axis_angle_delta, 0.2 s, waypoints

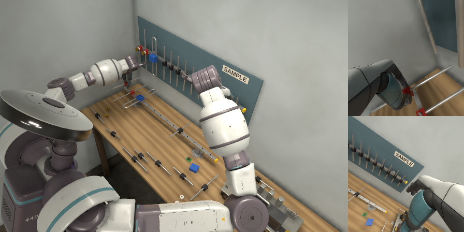R 688 -157 507, 0 -1 -100, 100 0 0, 119, tips 21 -14 152, 30 130 154, 6 130 155. L 788 686 150, 0 4 -100, -2 -100 -4, 8, tips 23 -37 153, 25 -75 155, 9 -55 79. Base. Camera 10 -599 1211, 51 52 -68, 74 -68 4

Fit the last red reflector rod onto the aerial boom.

right position: -0.1 0.0 0.0; rotation: 0.96 0.26 0.09 0.1; thumb: 0.0 0.0 0.0
left position: 0.8 1.0 -1.4; rotation: 0.34 -0.16 0.93 1.9; gripper: 0.0; thumb: 0.4 -2.2 -0.7; index: 0.3 2.2 -0.8; middle: 0.0 0.0 0.0
base: 0.0 0.0 0.0
